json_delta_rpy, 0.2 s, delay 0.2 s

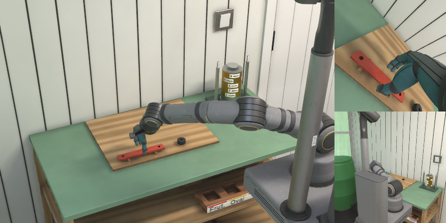R 436 440 48, 0 0 -100, 100 -1 0, 47, tips 13 9 105, 18 68 106, 3 68 106. Base. Camera -918 964 1096, 77 -36 -53, -42 -91 -1

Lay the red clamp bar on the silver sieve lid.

{"arm": {"position": {"x": 0.1, "y": 0.1, "z": -0.4}, "grip": 0.47, "thumb": {"thumb_x": 0.0, "thumb_y": 3.6, "thumb_z": 0.2}, "index": {"index_x": 0.0, "index_y": -3.3, "index_z": 0.1}, "middle": {"middle_x": 0.0, "middle_y": -1.4, "middle_z": 0.1}}}
